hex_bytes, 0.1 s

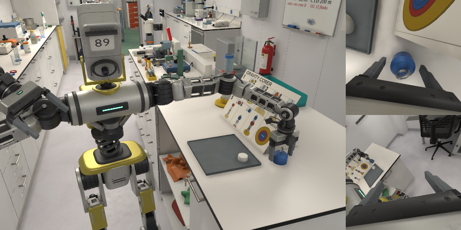R -359 361 704, 77 61 -19, -41 24 -88, 110. L 450 696 991, 0 100 1, 94 -1 35, 90. Base. Camera 726, -1 45 90, 100 2 0

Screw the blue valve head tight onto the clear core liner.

80080080080080080000080080183E8008008002F7800800800
